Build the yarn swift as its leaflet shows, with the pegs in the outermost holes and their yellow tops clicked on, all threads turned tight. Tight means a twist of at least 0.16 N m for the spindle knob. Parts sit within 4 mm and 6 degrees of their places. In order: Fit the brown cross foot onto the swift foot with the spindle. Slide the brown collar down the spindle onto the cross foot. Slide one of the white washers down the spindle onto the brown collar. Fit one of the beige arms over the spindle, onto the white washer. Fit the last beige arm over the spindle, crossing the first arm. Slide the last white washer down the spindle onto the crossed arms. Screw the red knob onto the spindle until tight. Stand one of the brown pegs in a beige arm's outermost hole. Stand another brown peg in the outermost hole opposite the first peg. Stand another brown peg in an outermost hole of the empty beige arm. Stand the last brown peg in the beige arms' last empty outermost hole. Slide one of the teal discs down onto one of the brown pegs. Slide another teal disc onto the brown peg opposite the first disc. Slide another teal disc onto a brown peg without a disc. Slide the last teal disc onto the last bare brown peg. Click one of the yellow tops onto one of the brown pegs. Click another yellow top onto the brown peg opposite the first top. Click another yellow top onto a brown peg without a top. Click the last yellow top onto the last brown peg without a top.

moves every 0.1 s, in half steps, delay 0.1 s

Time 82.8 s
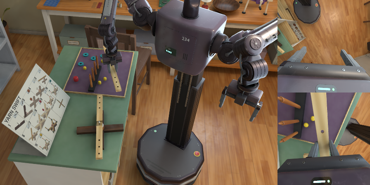C547 R458784557500600500595500533032e465660608 L590705415500600500583500444110e644630469

R501476422500464500500e452558489
R499488424500464500500e440566475
R499496424500464500500
R499500424499464501500
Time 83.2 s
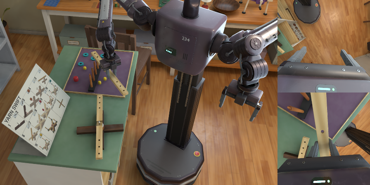C547 R458780542500600500584499555032e457670606 L590705415500600500583500444110e644630469

R501500425499464501500
R502500426500464500500
R502502426500464500500
R501506425500464500500
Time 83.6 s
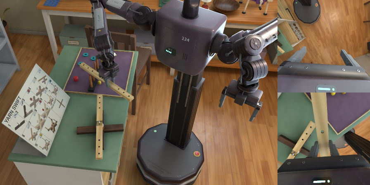C547 R457781523500600500562500578032e441688590 L590705415500600500583500444110e644630469

R501510425500464503500
R501516425500464503500
R501518425500464500500e478546420
R501520425500464500500e481528417
